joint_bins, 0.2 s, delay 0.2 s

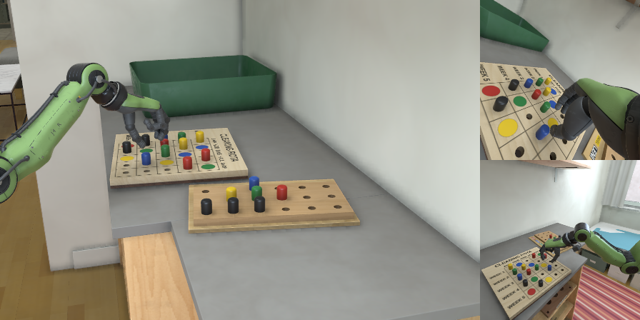R joints 15 9 111 -77 11, 579 -217 890, 23 -3 -97, 96 -16 23, 31, tips 15 24 124, 23 70 126, 7 70 125, -10 40 66. Torso joints 680. Base. Camera -211 -1211 1299, 70 63 -35, 66 -75 -1

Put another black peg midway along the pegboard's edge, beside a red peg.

127 149 122 127 157 83 128 128 128 128 128 128 128 128 128 128 128 128 128 128 128 128
